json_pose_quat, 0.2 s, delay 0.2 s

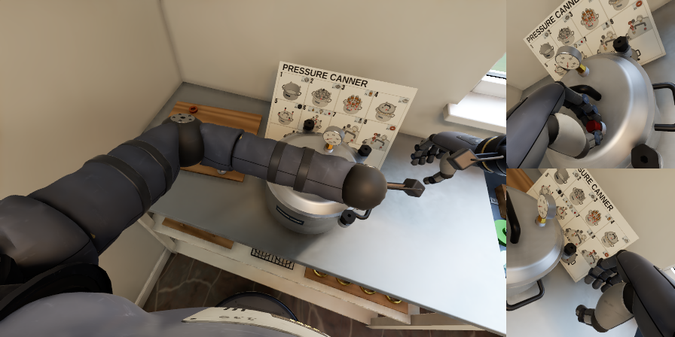R 480 -300 277, 0 0 -100, 96 27 0, 34, tips 16 22 124, 21 71 125, 4 72 125, -13 72 121, -28 74 109. L 440 -117 200, 1 0 -100, -99 -13 -1, 10, tips 15 -32 124, 25 -56 125, 5 -58 124, -10 -43 56, -22 -42 51. Base. Head 12 57. Camera 117 14 730, 54 11 -84, 20 -98 0
{"right": {"position": [0.480, -0.300, 0.277], "rotation": [0.001, 0.605, 0.796, 0.000], "gripper": 0.034, "thumb": [0.016, 0.022, 0.124], "index": [0.021, 0.071, 0.125], "middle": [0.004, 0.072, 0.125], "ring": [-0.013, 0.072, 0.121], "little": [-0.028, 0.074, 0.109]}, "left": {"position": [0.440, -0.117, 0.200], "rotation": [0.002, -0.753, 0.658, -0.003], "gripper": 0.010, "thumb": [0.015, -0.032, 0.124], "index": [0.025, -0.056, 0.125], "middle": [0.005, -0.058, 0.124], "ring": [-0.010, -0.043, 0.056], "little": [-0.022, -0.042, 0.051]}, "base": [0.000, 0.000, 0.000], "head": [0.201, 0.991]}

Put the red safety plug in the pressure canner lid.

{"right": {"position": [0.482, -0.301, 0.277], "rotation": [0.001, 0.605, 0.796, -0.001], "thumb": [0.015, 0.022, 0.124], "index": [0.022, 0.072, 0.125]}, "left": {"position": [0.440, -0.116, 0.204], "rotation": [0.001, -0.753, 0.658, 0.002], "gripper": 0.017, "thumb": [0.015, -0.028, 0.124], "index": [0.025, -0.060, 0.125], "middle": [0.005, -0.062, 0.124], "ring": [-0.010, -0.043, 0.055], "little": [-0.021, -0.041, 0.051]}}
